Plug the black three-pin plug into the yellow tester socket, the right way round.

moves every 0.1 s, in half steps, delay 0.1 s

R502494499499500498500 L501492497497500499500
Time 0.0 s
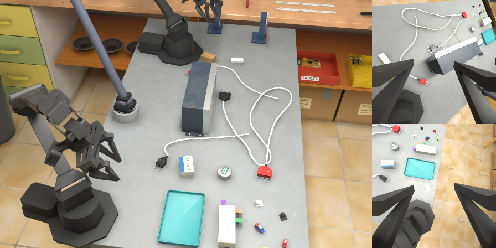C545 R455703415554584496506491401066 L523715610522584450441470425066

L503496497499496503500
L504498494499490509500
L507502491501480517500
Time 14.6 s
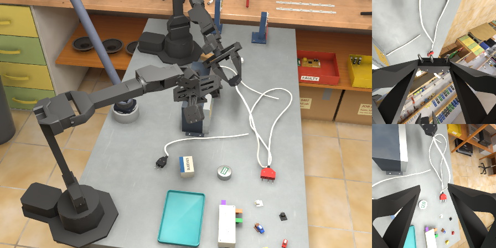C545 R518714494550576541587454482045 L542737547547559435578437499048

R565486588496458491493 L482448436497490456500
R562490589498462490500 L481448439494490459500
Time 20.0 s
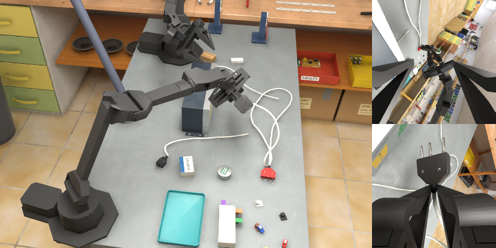C545 R541738524538578550575442532008 L519716556569537439548412501066

R516506502511476489500
R520514500514470487500
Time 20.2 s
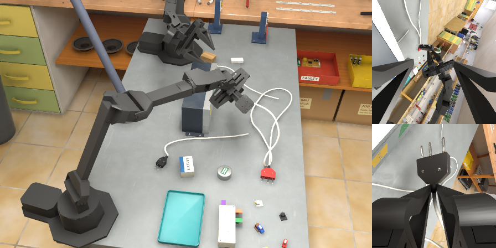C545 R541738525537576553571440536008 L519716556569537439548412500066

R522516501519466488500
R522514506521464489500
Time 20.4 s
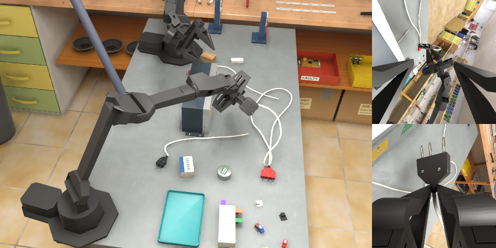C545 R542740525534573559565436541008 L519716556569537439548412500066

R519512509523464488500
R517508510523464488500
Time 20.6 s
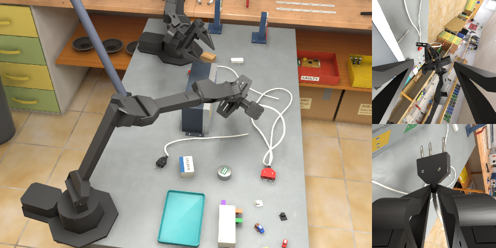C545 R544744525529570565558433546008 L519716556569537439548412500066

R516504513525464487500
R514506512523464488500
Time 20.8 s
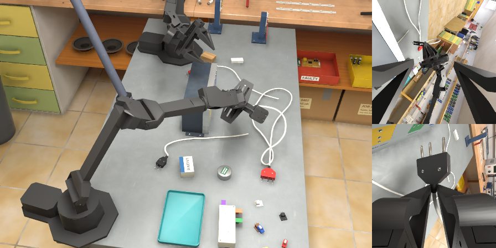C545 R544746526524565572551429548008 L519716556569537439548412500066

R511510511523464488500
R507514510522462486500
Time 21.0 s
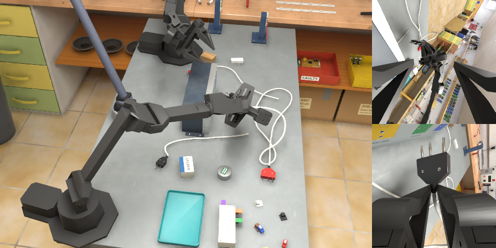C545 R545749527517561577544425549008 L519716556569537439548412500066

R501516513522462486500
R497516512522462486500
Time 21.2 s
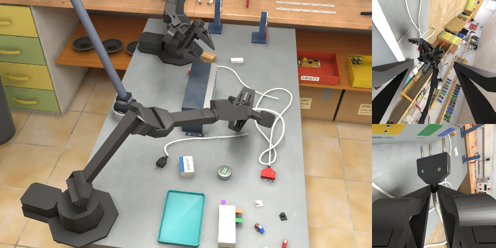C545 R545752528510557582535421550008 L519716556569537439548412500066

R493516514522462486500
R490516513522462486500
